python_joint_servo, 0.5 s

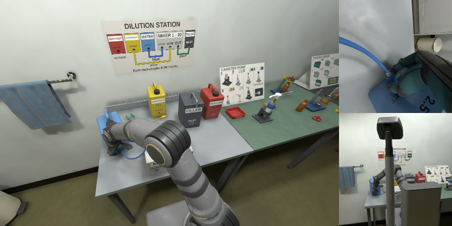R joints -29 33 8 92 -4 34 -81, 486 276 47, 52 -34 -79, -22 83 -50, 12, tips 12 28 104, 20 51 105, 6 53 106. Torso joints 498. Base. Camera 19 135 658, 73 -21 -65, -27 -96 0
arm.servo_j([-0.509, 0.572, 0.134, 1.605, -0.073, 0.598, -1.409])
arm.gripper.move(0.012)
arm.move_thumb(0.012, 0.028, 0.104)
arm.move_index(0.020, 0.051, 0.105)
arm.move_middle(0.006, 0.053, 0.106)
torso.move(0.498)
base.move(0.000, 0.000, 0.000)

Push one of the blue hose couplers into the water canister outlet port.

arm.servo_j([-0.261, 0.567, 0.328, 1.655, 0.148, 0.528, -1.642])
arm.gripper.move(0.000)
arm.move_thumb(0.013, 0.046, 0.097)
arm.move_index(0.019, 0.040, 0.102)
arm.move_middle(0.005, 0.046, 0.103)
